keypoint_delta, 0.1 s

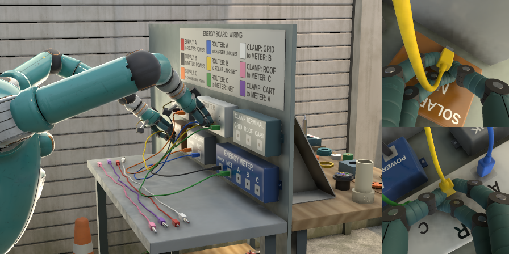R 48 309 1653, 58 69 43, -16 -42 89, 0, tips 0 -8 143, 12 15 147, -12 -7 140. L -77 434 1997, 70 70 10, -52 41 75, 0, tips 0 11 145, 12 -14 146, -12 6 141. Base. Camera 510, 0 19 98, 100 1 0

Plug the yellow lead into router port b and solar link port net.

R509503503501499500502499500t500531479i500466483m500487491 L505502503499500500499500500t500473484i500529485m500511493 B500500500
